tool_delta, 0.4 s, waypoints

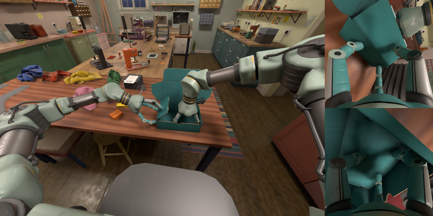R 119 452 376, 0 100 -1, -7 -1 -100, 71, tips 0 -43 147, 38 21 147, -38 22 147. L -27 395 394, 88 47 -8, 46 -88 -9, 75, tips 0 40 150, 41 -24 146, -42 -24 147. Base. Camera 470, 0 68 73, 100 0 0

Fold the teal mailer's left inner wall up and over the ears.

R499501517500500500510t500497500i497500501m486504502 L501502507530502503499t500499500i500500501m500501500 B500500500
